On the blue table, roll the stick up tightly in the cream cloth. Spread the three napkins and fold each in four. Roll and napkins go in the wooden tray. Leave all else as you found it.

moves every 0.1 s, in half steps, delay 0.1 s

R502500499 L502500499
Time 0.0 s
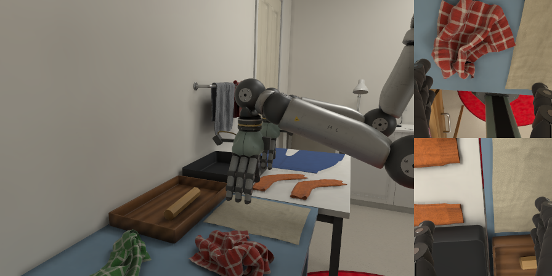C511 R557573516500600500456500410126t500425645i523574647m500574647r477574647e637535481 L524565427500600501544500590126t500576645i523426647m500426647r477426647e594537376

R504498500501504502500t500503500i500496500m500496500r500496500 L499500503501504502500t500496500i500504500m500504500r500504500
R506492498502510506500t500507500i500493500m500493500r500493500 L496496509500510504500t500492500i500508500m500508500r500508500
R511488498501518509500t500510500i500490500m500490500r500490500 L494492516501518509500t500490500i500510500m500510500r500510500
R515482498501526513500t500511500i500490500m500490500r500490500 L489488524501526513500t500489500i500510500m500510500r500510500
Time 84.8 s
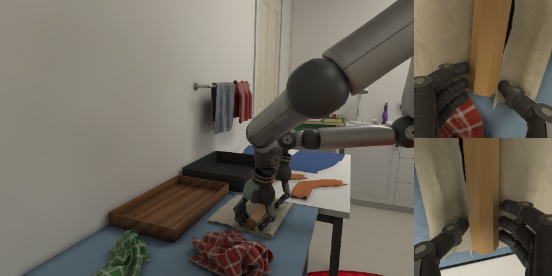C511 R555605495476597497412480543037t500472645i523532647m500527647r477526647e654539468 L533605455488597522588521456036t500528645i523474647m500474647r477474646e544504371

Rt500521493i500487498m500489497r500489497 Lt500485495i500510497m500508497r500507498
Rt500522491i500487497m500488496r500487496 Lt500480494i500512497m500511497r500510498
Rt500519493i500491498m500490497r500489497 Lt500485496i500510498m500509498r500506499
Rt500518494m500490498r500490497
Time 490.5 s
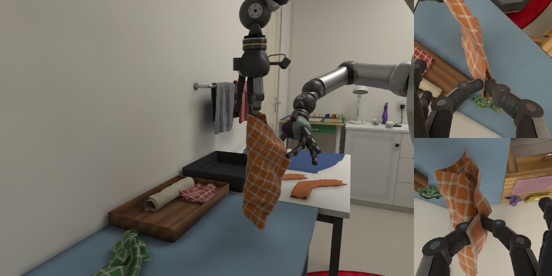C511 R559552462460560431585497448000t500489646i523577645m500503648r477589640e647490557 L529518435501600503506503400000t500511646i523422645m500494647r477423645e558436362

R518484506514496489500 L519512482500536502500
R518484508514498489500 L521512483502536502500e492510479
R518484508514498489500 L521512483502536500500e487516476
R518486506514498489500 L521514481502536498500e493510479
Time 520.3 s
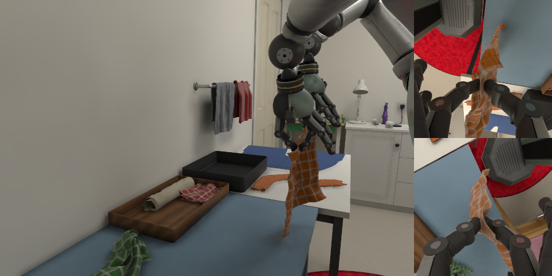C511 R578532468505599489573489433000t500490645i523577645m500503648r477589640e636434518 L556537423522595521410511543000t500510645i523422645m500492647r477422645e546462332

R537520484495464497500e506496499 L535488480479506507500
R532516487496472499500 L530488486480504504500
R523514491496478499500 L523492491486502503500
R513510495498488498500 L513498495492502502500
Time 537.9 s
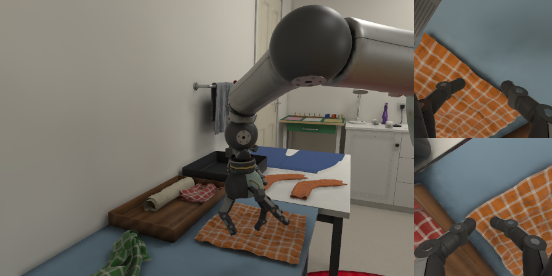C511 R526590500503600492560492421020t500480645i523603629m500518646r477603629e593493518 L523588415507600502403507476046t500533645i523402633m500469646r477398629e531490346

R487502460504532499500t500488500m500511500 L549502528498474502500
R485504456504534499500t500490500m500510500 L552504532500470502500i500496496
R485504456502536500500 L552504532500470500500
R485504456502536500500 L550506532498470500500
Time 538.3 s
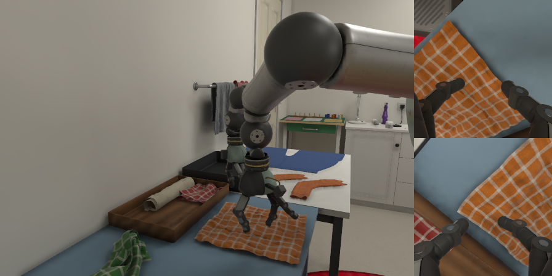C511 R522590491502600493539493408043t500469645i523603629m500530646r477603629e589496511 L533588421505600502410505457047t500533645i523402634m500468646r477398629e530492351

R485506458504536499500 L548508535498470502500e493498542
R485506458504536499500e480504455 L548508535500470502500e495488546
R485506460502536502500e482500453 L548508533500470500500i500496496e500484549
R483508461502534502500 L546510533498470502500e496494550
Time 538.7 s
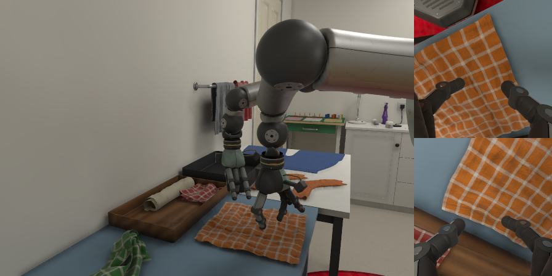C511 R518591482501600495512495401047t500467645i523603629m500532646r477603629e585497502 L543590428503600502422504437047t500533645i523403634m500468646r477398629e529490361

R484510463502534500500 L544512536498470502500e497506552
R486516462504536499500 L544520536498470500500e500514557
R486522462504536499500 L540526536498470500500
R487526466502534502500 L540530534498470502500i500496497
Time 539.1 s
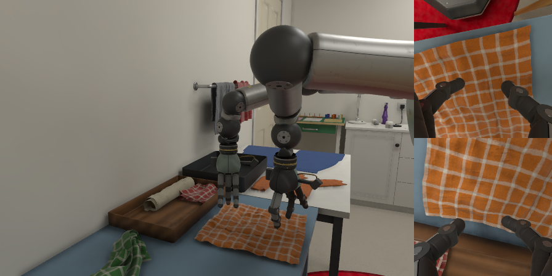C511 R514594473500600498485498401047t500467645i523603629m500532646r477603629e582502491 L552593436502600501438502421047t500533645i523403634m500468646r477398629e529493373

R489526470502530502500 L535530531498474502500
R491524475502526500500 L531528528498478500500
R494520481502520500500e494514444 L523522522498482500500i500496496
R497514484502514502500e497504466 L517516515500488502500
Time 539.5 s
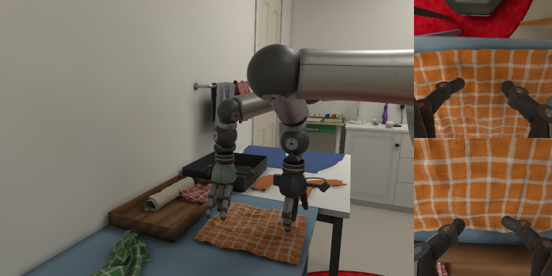C511 R510599467500600499463499407047t500467645i523603629m500532646r477603629e581507479 L559599442501600500454500411047t500533645i523401632m500468646r477398629e530498384

R500508492500508502500e500506482 L512510510500494502500i500496497
Re500506490 L507504505500498500500
L502502502
hold
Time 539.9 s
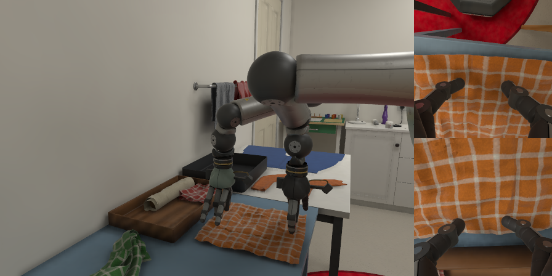C511 R510601465500600499459499409047t500467645i523603629m500532646r477603629e580508477 L561601444500600500459500409047t500533645i523398630m500468646r477398629e530499386

hold
hold
hold
R507500503 L502500502
hold
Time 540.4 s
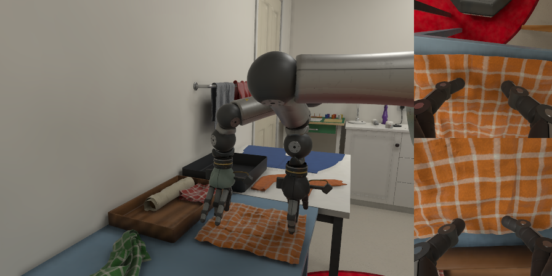C511 R510601465500600499459499409047t500467645i523603629m500532646r477603629e580508477 L561601444500600500458500409047t500533645i523397629m500468646r477398629e530499385

R507500503
hold
hold
hold
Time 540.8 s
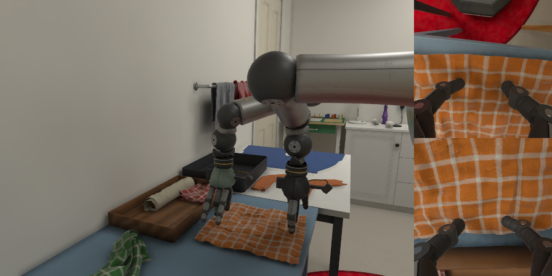C511 R510601466500600500459499409047t500467645i523603629m500532646r477603629e581507478 L561601444500600500458500409047t500533645i523397629m500468646r477398629e530499385

R505512505 L500512500
R504524511502500498500e500514482 L500522500500498500500
R504526509e499516478 L502524500
R503518503e501516484 L502520498
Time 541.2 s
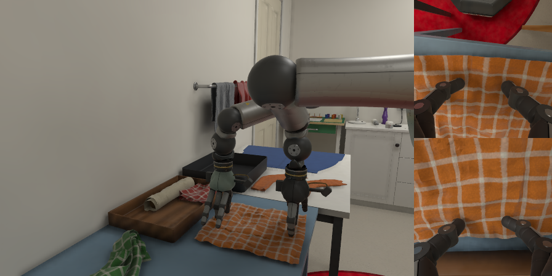C511 R510605467501600500459501409047t500467645i523603629m500532646r477603629e580510476 L560604444500600500459500409047t500533645i523397629m500468646r477398629e530502385

R506516501e501514487 L502518500
R506516501e501512487 L502516502
R504514501e501510487 L502514502
R506510501e504510491 L502512500
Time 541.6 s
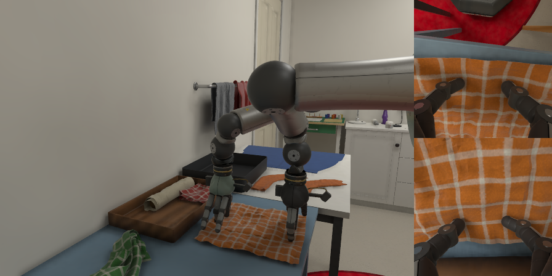C511 R510608467501600500459500409047t500467645i523603629m500532646r477603629e581512474 L560607444500600500459500409047t500533645i523397629m500468646r477398629e530504386

R506508501e501506494
Re501504496 L502506500
Rt500499500m500500501e503504497
hold
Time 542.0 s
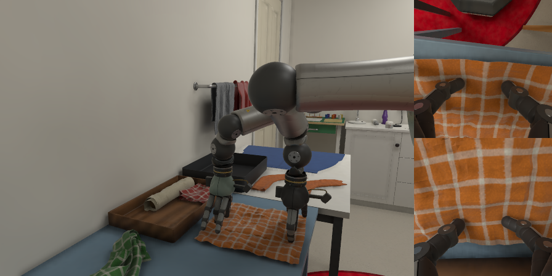C511 R510608467501600500459500409047t500466645i523603629m500532646r477603629e581512474 L560608444500600500459500409047t500533645i523397629m500468646r477398629e530504386

hold
L502506502e500482508
R507506503500500500500e502506498 Le504460518
Lm500499501e507444525
Rm500501501 Le512440530
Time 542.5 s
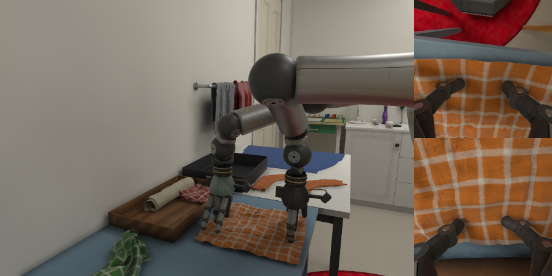C511 R510608467500600500459500409048t500466645i523603629m500532646r477603629e581513474 L560608444500600500459500409047t500534645i523397629m500469646r477398629e531497390

R506508501 Le514442530
Rm500500501 Lm500499501e516444529
Rt500504500m500496500 Lt500496500m500503500e513460522
R504508499t500505500m500495500 L500506498t500495500m500504500
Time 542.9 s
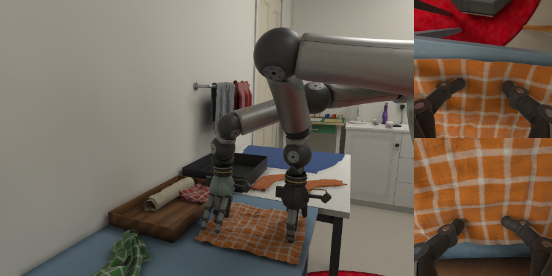C511 R510608467500600500459500409047t500466645i523603629m500531646r477603629e581513474 L560608444500600500459500409047t500534645i523397629m500469646r477398629e534486396

R503508497 L499506496m500505500
R503508495t500505500m500496500 L499506494t500495500
R505508495t500505500m500496500e500496502 Lt500495500m500504500
R505508495t500505500m500496501 L499506496t500496500m500504500
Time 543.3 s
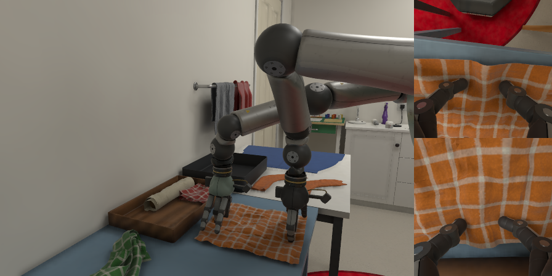C511 R509608467500600500459501409038t500470645i523603629m500527646r477603629e581513472 L560608443500600500459500409038t500529645i523397629m500473646r477398629e534486396

R503508497t500505500m500496501 L499506496t500496500m500504500
R503508495t500505500m500496501 L499506496t500496500m500504500
R503508495t500505500m500496500 L501506496t500496500m500504500e502488502
R503508497t500505500m500496500 L501506496t500496501m500504501e502486502
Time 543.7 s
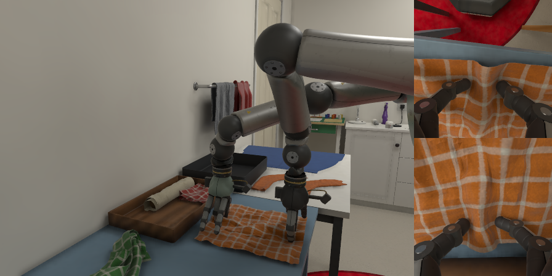C511 R509608466500600500459500409029t500475645i523603629m500522646r477603629e581513471 L559608442500600500459500409030t500526644i523397629m500477646r477398629e534485395

R503508497t500505500m500496500e500496500 L501506496t500496501m500504501
R505508495t500505500m500496500 L499506496t500496500m500504500
R503508495t500505500m500496500 L499506496t500495500m500505500e493512485
R503508495m500496500e499494504 L499506496t500495500m500505500e488518482
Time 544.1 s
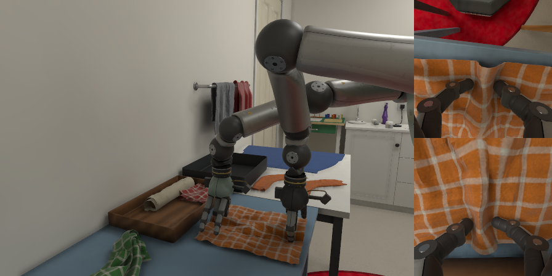C511 R509608465500600501459501409021t500479645i523603629m500518646r477603629e581513470 L559608441500600500459500409023t500522645i523397629m500481646r477398629e534485394

R503508495t500504500e498486511 L501506494t500495500e488516482
R503508495t500504501m500497501e499488506 L501506496t500496500m500504500e491516486
R503506493m500497501e498490502 L502506498t500496500m500505500e491516486
Rt500504501m500497501e499488504 L501506496t500496500e492516483
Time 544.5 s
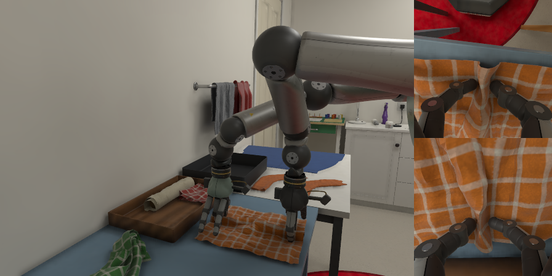C511 R508608464501600501459501409013t500483645i523603629m500514646r477603629e580509471 L559608440500600500459500409013t500517645i523397629m500486646r477398629e532488391

R503508495t500505500m500496500e499486504 L499506496t500496500m500504500e494510489
R503508495t500505500m500495500e498482502 L499506496t500496500m500504500
Rt500505500m500495500 L501506496m500504500
R505508497t500505500m500495500 L501506496t500497501m500504501
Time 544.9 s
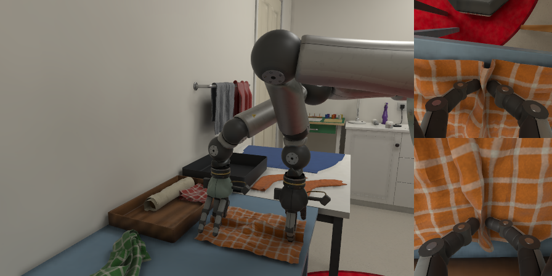C511 R508608463501600501459501409003t500488645i523603629m500509646r477603629e580505472 L558608439500600500459500409004t500513644i523397629m500491646r477398629e532489389

R505508497t500505500m500495500 Lt500497501m500504501
R503508497t500505500m500495500 L502506498t500497501m500504501
R504508499498500500500t500499500m500495500 Lt500496500m500505500
Rt500502499m500498499 Lt500495500m500501500
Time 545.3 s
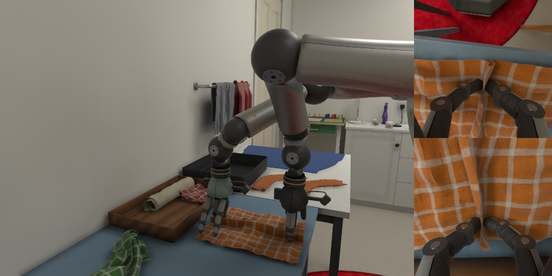C511 R508607463500600500459500409000t500489646i523603629m500507647r477603629e580505472 L558607439500600500459500409000t500511645i523397629m500493647r477398629e532489389

Rt500507497i500498502m500491496r500498502 Lt500496498i500501501m500506497r500500501
Rt500511496i500494505m500486493r500494505 Lt500492496i500505504m500513494r500504503
Rt500513495m500482491 L502508500t500489495i500506505m500519491r500506505
Ri500494505r500494505 Lt500488495i500506505m500519491r500508507
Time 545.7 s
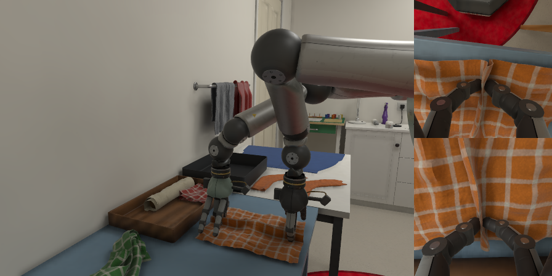C511 R508608463500600500459500409000t500490645i523598633m500506647r477599632e580505472 L558607439500600500459500409000t500510645i523400632m500493647r477402633e532489389

Ri500494505r500494505 Li500506505r500506505
R504506499i500494505r500494505 L502504500i500506505r500504503
R504496499500502500500i500493505r500493505 L502494500502502500500i500507505r500504503
R504482499498504500500i500494504r500493505e499494506 L502480498504504499500i500507504
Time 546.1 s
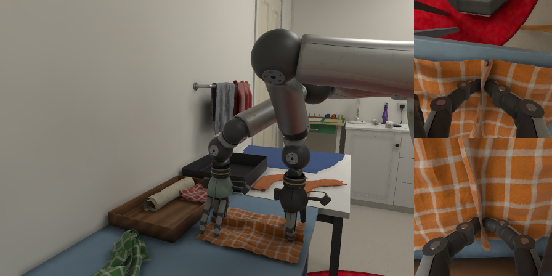C511 R508607463501600500458500409000t500490645i523592638m500506647r477592638e580505472 L558607439500600500459500409000t500510645i523407637m500493647r477409638e532489388

R502460502497504503500i500497502r500496503e500480520 L502460498506504499500i500507504
R504446501495504503500i500496502r500496502e500468531 L504446499505504497500i500507504
R504440501493504504500i500496502r500499500e500466537 L503442497503504497500i500507504r500501501
R504442501491502504500e502466540 L502444498504502499500i500507504
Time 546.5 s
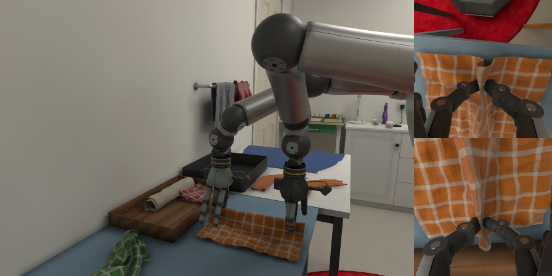C511 R508597463498600496456496410000t500490645i523586641m500506647r477586641e580498479 L558596438502600504456505410000t500510645i523415642m500493647r477411640e532481381

R502444502489500504500i500496502r500497502e506462540 L500444498504500499500i500506503
R502444500489500504500i500495502r500494503 L501444496
R504444499491500504500 L503444497i500503501
R504444499491500504500i500496502r500498501 L503444497
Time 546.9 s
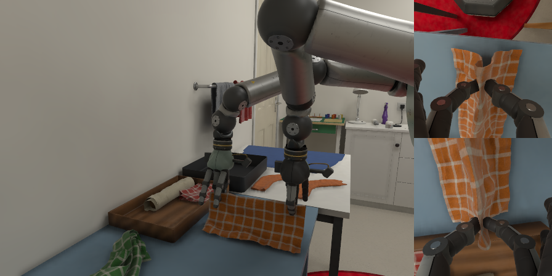C511 R507584462494599489456487411000t500490645i523581644m500506647r477582643e582490489 L558583438503600506456507410000t500510645i523421645m500493647r477411640e533473375

R503444497491500504500i500497502r500497501 L505444495
R505446493491500504500r500497501 L508448490500500498500
R517460482493500504500i500498501r500497501 L518460480e512470471
R527474474i500499500r500498501 L529472471500500500500e510476471
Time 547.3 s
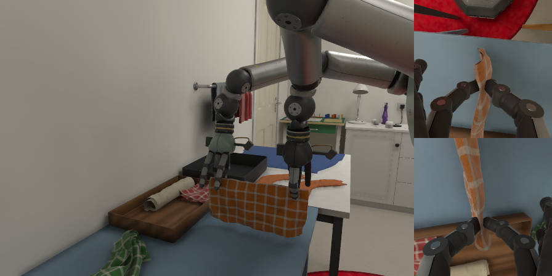C511 R508572460491598482456480412000t500490645i523578645m500506647r477579645e585483496 L560572435503600506456507410000t500510645i523422645m500493647r477411640e536466369

R531488473498500500500 L531486471e508484478
R527496474 L527498474
R521500481 L521504481
R514502491 L514502489
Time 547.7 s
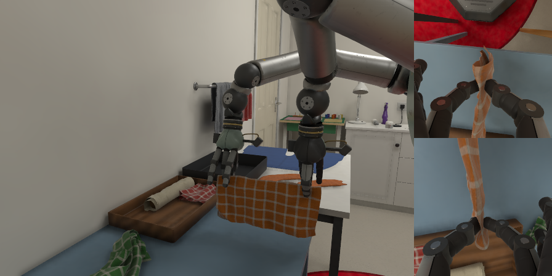C511 R514570454491598482456479412000t500490645i523578645m500506647r477578645e587481499 L565570429503600506456507411000t500510645i523422645m500493647r477411640e537464365

R507502496
R504502499 L504502499
hold
hold
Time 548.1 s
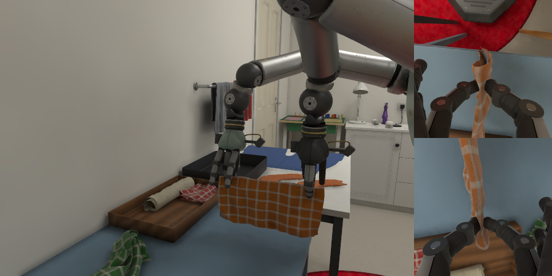C511 R514571454491598481456479412000t500490645i523578645m500506647r477578645e587481499 L565570429503600506456507410000t500510645i523422645m500493647r477411640e537464365

hold
hold
R502500500
hold
R502502500
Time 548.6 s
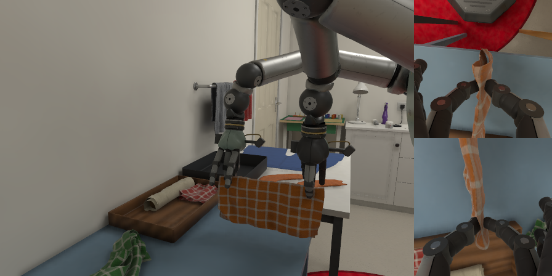C511 R514570454491598481456479412000t500490645i523578645m500506647r477578645e587481499 L565570429503600506456507410000t500510645i523422645m500493647r477411640e537464365

hold
hold
hold
R506510507495500503500 L505510505
R509522512489500506500 L508522509
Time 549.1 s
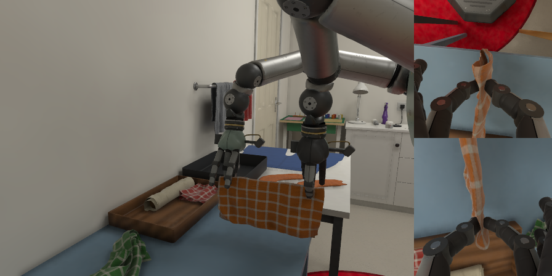C511 R514571454490597480457478413000t500490645i523578645m500506647r477578645e587482501 L566571429503600506456507410000t500510645i523422645m500493647r477411640e536465365

R514532526483500508500 L510532518
R517534533481500508500 L514534528
R520532537482500510500e531526571 L517534533
R522530538484500510500 L520530535
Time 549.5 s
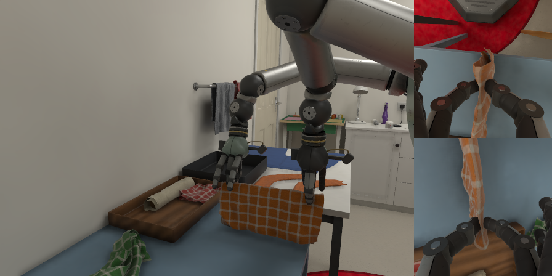C511 R517578460484593468458464416000t500490645i523578645m500506647r477578645e593488516 L568578434503600506456507410000t500510645i523422645m500493647r477411640e535469374

R525530540485500507500 L522528534
R522528538487500505500 L522528534502500500500e501514545
R520528539489500504500 L520528537e503516544
R520530539491500504500 L518528537504500499500e505518542
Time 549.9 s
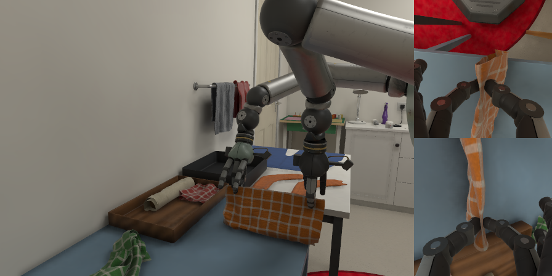C511 R521584469480589459460454421000t500490645i523578645m500506647r477578645e601495528 L572584442503600506456507410000t500510645i523422645m500493647r477411640e535473385

R520530537491500504500 L520530537
R520530537493500506500 L520530535
R522532536493500506500 L520530535502500500500
R520532537493500504500 L520530535504500499500
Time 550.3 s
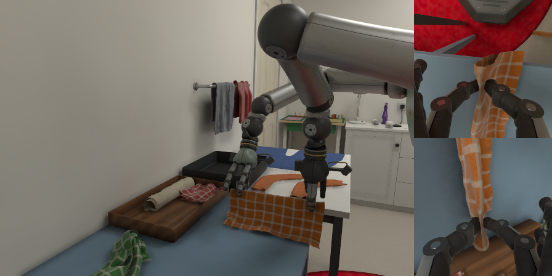C511 R526591477477585453462448424000t500490645i523578645m500506647r477578645e608500537 L576590450504600508456509411000t500510645i523422645m500493647r477411640e536479395

R520532535493500504500 L520532535
R518532535495500503500 L517532533
R520532535496500501500 L517532533
R519530533496500501500e513506512 L519530533
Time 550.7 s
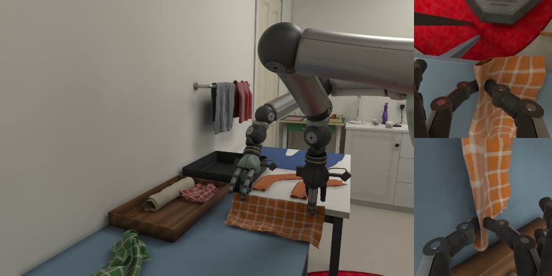C511 R530598485475583450463444426000t500490645i523578645m500506647r477578645e614505541 L580597459504600509456510411000t500510645i523422645m500493647r477411640e538485404

R517528533e512504510 L519528531
R517526531e514510509 L516528529
R516524525 L514524526
R510516520 L512516520
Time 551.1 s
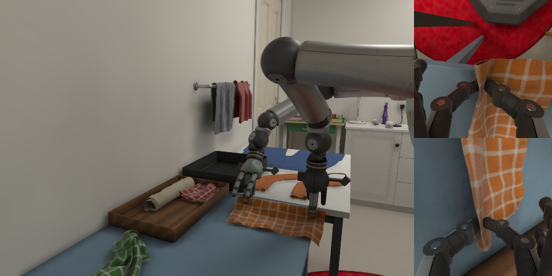C511 R533603492475582449463443427000t500490645i523578645m500506647r477578645e617507544 L584603466504600509456510411000t500510645i523422645m500493647r477411640e541490412

R509512514 L509512512502500500500
R506508507 L506508507
R502504502
L502502500
